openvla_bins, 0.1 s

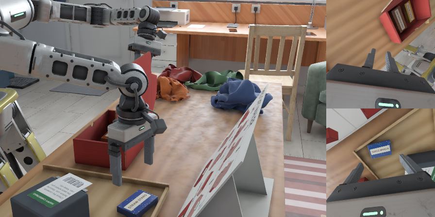R -66 136 846, -1 93 36, -56 29 -77, 103. L -78 -127 1339, -14 99 -6, -86 -15 -48, 30. Base. Camera 534, 1 -93 -35

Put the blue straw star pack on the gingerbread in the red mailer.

128 135 130 128 128 128 238 128 128 128 128 128 128 69 128 128 128
